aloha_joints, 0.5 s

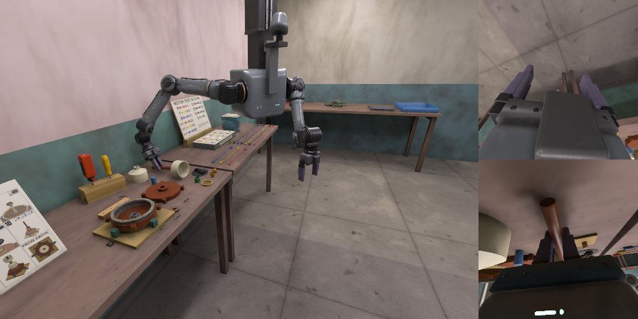R joints 75 141 -147 76 -21 55 7, -183 -619 826, 44 26 -86, -50 87 0, 20. L joints 24 -10 -41 89 21 -115 25, 462 -44 872, 0 0 -100, 7 -100 0, 94. Torso joints 412. Base. Camera 1129 -848 1374, -79 48 -38, 53 85 -3
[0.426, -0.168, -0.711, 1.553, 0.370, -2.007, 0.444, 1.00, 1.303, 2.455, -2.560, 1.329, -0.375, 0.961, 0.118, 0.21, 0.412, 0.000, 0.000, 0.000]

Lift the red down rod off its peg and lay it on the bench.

[0.426, -0.167, -0.711, 1.552, 0.370, -2.005, 0.444, 1.00, 1.323, 2.453, -2.565, 1.313, -0.394, 0.963, 0.103, 0.00, 0.413, 0.000, 0.000, 0.000]
